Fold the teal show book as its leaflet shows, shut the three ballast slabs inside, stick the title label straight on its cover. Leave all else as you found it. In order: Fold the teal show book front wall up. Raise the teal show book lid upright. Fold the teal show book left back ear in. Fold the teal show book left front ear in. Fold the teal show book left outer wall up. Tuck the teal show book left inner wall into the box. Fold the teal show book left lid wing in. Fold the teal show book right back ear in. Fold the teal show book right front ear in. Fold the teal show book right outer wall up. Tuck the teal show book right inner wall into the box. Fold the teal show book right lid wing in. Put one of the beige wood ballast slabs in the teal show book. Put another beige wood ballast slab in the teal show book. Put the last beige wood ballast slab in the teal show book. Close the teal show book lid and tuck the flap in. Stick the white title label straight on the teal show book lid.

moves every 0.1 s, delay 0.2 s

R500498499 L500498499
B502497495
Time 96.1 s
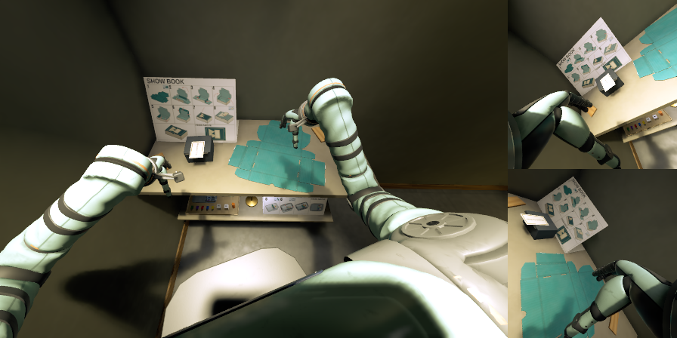C554 R529593355500600500468500595081t513490603i518589604m503590605e578602301 L440601315500600500532500405081t513510603i518411604m503410605e391589255 E481551

B506490483
B511481468
B516472454
L506499503 B519464442
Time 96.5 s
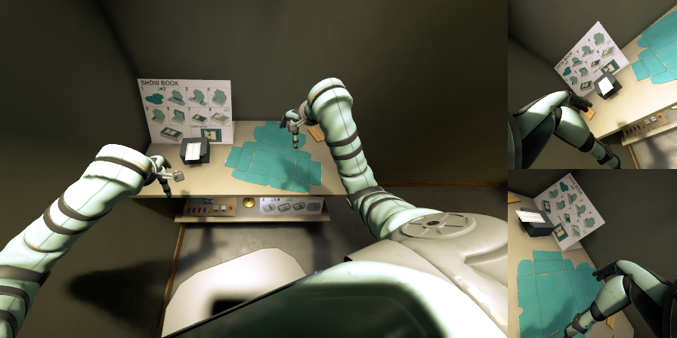C553 R530593355501600500468500595081t513490603i518589604m503590605e578602303 L440601315501600500532500405081t513510603i518411604m503410605e392589254 E481551

B521460435
B522459433
B522460435
B520464441
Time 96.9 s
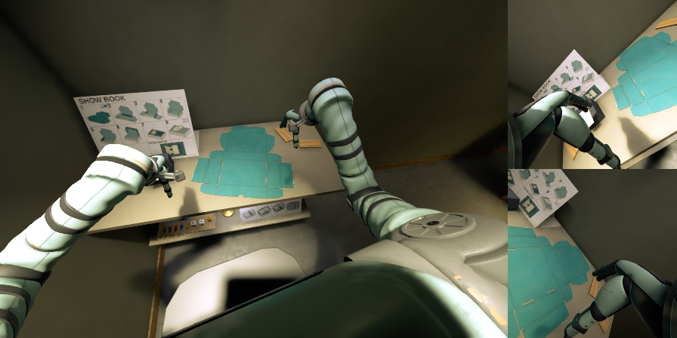C554 R529594355500600499468501595081t513490603i518589604m503590605e574602300 L440601315500600499532499405081t513510603i518411604m503410605e390589249 E481551

B516470450
B512478463
B507487479
hold
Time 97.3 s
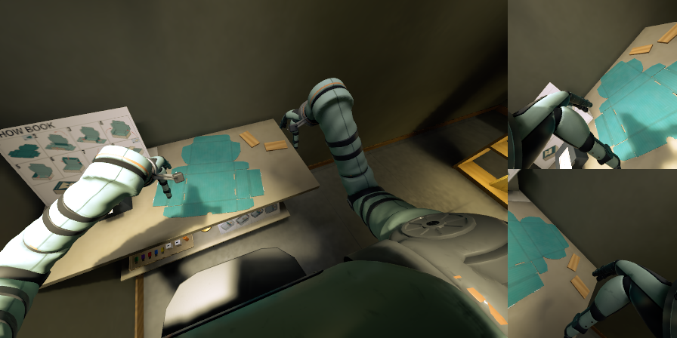C554 R529594354500600499468500595081t513490603i518589604m503590605e575601300 L439601314500600499532500405081t513510603i518411604m503410605e389589251 E481551

hold
hold
hold
hold
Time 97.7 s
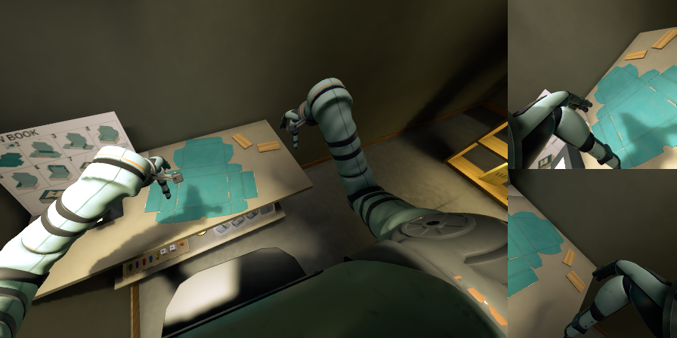C554 R529593354500600500468500595081t513490603i518589604m503590605e578601302 L439601314500600500532500405081t513510603i518411604m503410605e391589255 E481551

hold
R501499499
hold
hold
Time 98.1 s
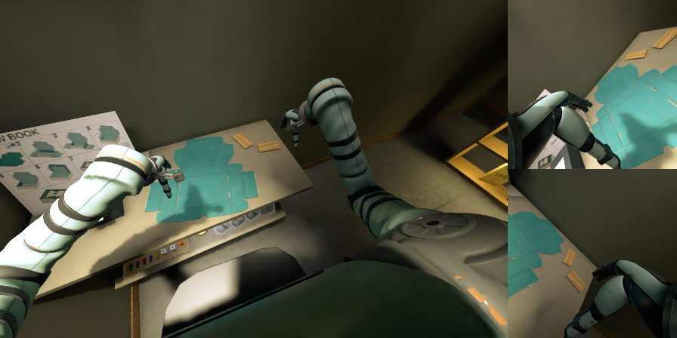C554 R529593355500600500468500595081t513490603i518589604m503590605e577602301 L439601315500600500532500405081t513510603i518411604m503410605e391589254 E481551

hold
R500501499e515492504 L500501499e494494502
R500508500e544474510 L501508500e482482506
R500516500e558461514 L501516500e476477510
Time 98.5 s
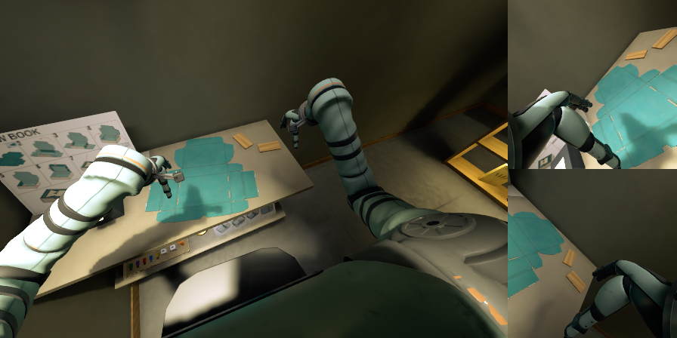C554 R529593355500600500468500595081t513490603i518589604m503590605e578602301 L440601315500600500532500405081t513510603i518411604m503410605e392589255 E481551

R501519500e552457514 L500519499e478479512
R501517499e539458512 L499517499e482482512
R500509498e527458508 L499509499e487479510
R500500497e516463503 Le493478506
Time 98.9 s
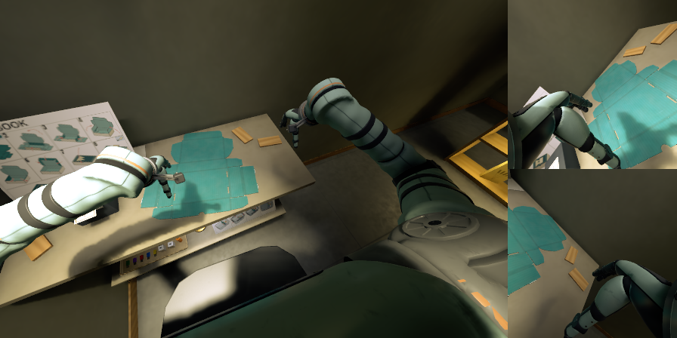C555 R530594352501600500468500595081t513490603i518589604m503590605e599580303 L440601312499600500532500405081t513510603i518411604m503410605e384573256 E481551

Re507479500 L500497497
hold
hold
R500499500
